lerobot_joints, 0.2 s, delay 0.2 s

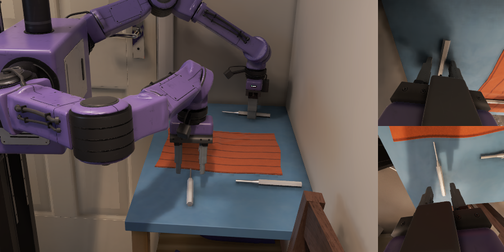R joints 100 50 81 122 -53 -103 13, 413 -146 850, -1 0 -100, 100 -1 -1, 44. L joints 118 24 20 65 -15 -70 16, 620 330 794, 0 0 -100, -19 -98 0, 44. Torso joints 635. Base. Camera 402 -1087 1377, 1 91 -41, 100 0 2
{"right_j1.pos": 100.3, "right_j2.pos": 50.4, "right_j3.pos": 80.6, "right_j4.pos": 121.6, "right_j5.pos": -52.6, "right_j6.pos": -103.2, "right_j7.pos": 13.1, "right_grip.pos": 47, "left_j1.pos": 118.0, "left_j2.pos": 23.6, "left_j3.pos": 19.8, "left_j4.pos": 65.0, "left_j5.pos": -14.6, "left_j6.pos": -69.5, "left_j7.pos": 15.9, "left_grip.pos": 47, "t1.pos": 635.1, "forward.pos": 0.0, "left.pos": 0.0, "turn_left.pos": 0.0}

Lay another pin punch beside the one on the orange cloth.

{"right_j1.pos": 98.1, "right_j2.pos": 50.4, "right_j3.pos": 79.6, "right_j4.pos": 121.3, "right_j5.pos": -55.9, "right_j6.pos": -101.3, "right_j7.pos": 12.0, "right_grip.pos": 47, "left_j1.pos": 117.9, "left_j2.pos": 23.5, "left_j3.pos": 19.8, "left_j4.pos": 64.9, "left_j5.pos": -14.6, "left_j6.pos": -69.6, "left_j7.pos": 15.9, "left_grip.pos": 47, "t1.pos": 635.1, "forward.pos": 0.0, "left.pos": 0.0, "turn_left.pos": 0.0}
